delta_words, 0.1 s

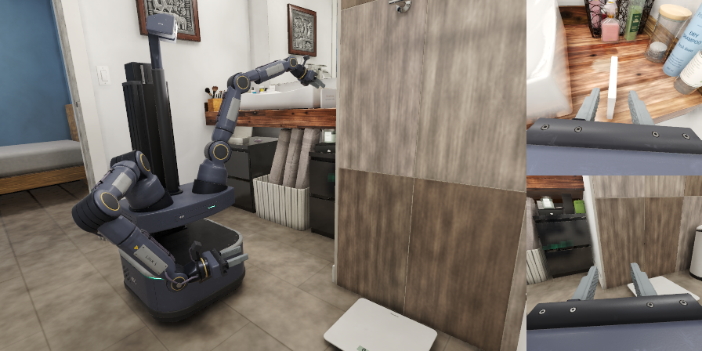R -100 497 918, 89 -9 46, 46 0 -89, 50. L 317 -80 1689, 78 50 37, 43 0 -90, 44. Camera 853, -1 24 97, 100 5 0

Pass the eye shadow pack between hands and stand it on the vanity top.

R right 0 L left 27 up 22 near 22
